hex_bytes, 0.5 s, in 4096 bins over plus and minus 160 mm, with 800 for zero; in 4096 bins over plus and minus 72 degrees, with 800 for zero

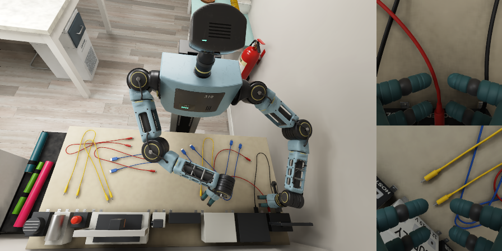R 227 883 96, 0 100 0, 61 0 79, 21, tips 19 -19 109, 19 19 109, -19 19 109, -19 -18 109. L 552 964 57, 0 100 0, 100 0 -1, 15, tips 19 16 109, 19 -16 109, -19 -15 109, -19 15 109. Base. Camera 984, 11 88 46, 99 -13 0

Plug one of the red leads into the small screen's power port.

8038047FD800800800CEF800800800800800800800800800800800800800805800800800800DF9800800800800800800800800800800800800800800800
